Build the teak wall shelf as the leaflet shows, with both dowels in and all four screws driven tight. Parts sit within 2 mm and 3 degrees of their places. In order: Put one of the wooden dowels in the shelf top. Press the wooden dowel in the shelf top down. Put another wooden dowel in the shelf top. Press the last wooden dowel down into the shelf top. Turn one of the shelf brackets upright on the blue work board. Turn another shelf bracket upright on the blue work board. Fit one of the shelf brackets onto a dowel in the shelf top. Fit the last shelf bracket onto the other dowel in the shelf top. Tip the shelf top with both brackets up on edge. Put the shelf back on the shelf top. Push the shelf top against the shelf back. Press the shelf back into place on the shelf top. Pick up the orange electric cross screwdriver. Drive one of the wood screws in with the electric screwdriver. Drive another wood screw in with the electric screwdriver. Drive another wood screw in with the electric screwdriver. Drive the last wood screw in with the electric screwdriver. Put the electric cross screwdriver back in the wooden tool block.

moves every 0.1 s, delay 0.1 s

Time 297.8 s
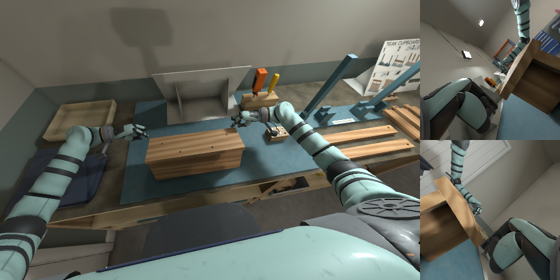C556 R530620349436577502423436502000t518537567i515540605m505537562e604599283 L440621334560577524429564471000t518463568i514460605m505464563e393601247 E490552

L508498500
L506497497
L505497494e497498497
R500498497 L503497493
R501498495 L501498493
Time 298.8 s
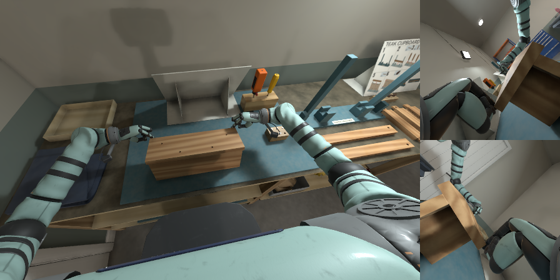C556 R530620347436577502423436502000t518537567i515540605m505537562e605599282 L445620332559577524429564471000t518463568i514460605m505464563e392602245 E490552

hold
L500498498
hold
hold
R501499498i499499500 L501498497
R501498497
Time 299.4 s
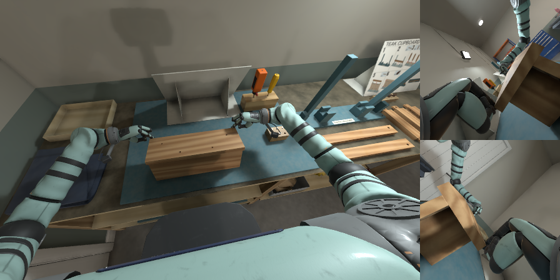C556 R530620347436577502423436502000t518537567i515541605m505537562e605599282 L445620331559577524429564471000t518463568i514460605m505464563e392602244 E490552

L500498496
R500498497 L500498496
Ri500499500
Ri500498499
Ri500499500
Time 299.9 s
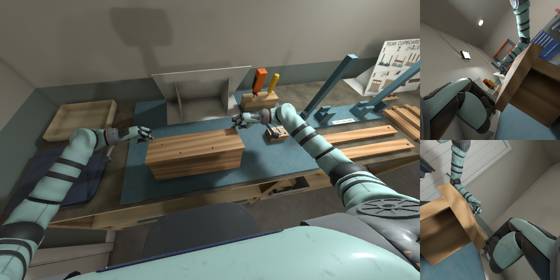C556 R530620346436577502423436502000t518537567i514541605m505537562e606599281 L445620330559577524429564471000t518463568i514459605m505464563e392602244 E490552

hold
hold
R501498497 L501498498
hold
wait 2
R500499500 L500499499i500501500
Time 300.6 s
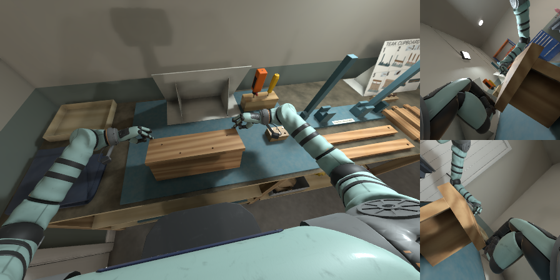C556 R531620346436577502423436502000t518537567i515540604m505537562e606599281 L445619330559577524429564471000t518463568i514459605m505464563e392602244 E490552

R499499502 L500499501
R499500504 L499499504i500502499
R500500506i500501500 L497500506i500501500
R507496511 L488498506i500499500
R514490515500501500500 L479494505
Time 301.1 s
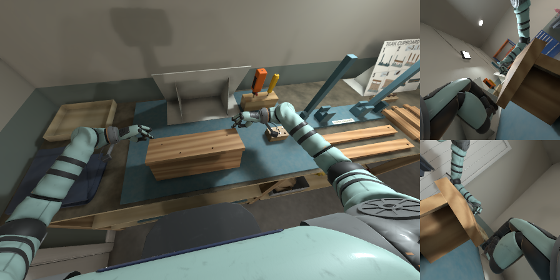C556 R531620349436576502424436502000t518537567i515538604m505537562e604598284 L442620333560577524429564471000t518463568i515461604m505464563e392601246 E490552

R516485513i500501501 L481492501
R514481511i500501500 L487491497i500500501
R514478511e499491510 L489486492i500501500
R514476512i499502501e498492510 L490482489i500501500
R514476512i499500500e498491511 L493487492i500499500
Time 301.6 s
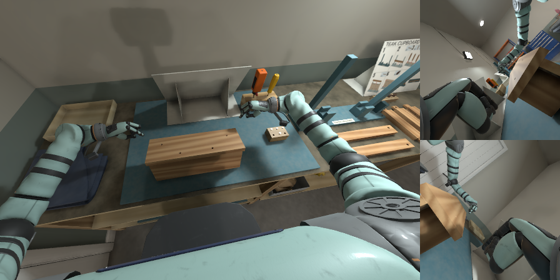C556 R540610357436577502424436503000t518537568i515539604m505537562e605593288 L434614331559577525429564471000t518463568i515461604m505464563e388597244 E490552

R513477511i500499500e496493510 L498495497i500499500
R508485507i500501500e496497507
Ri500501500e497499503
hold
Li500499501
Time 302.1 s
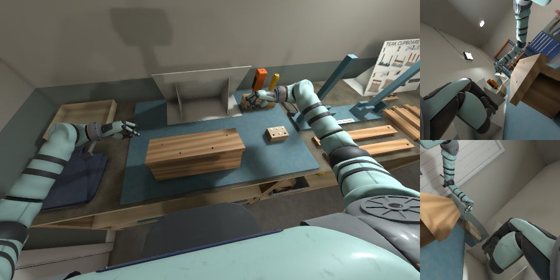C556 R543604361436577502424436503000t518537568i515538604m505537562e604591291 L434613331559577524429564471000t518463568i515462604m505464563e387597243 E490552

Ri500501500
hold
Ri500502501 Li499498501
Rt499501507i499509503m500500504
Rt498494524i498525505m499504519
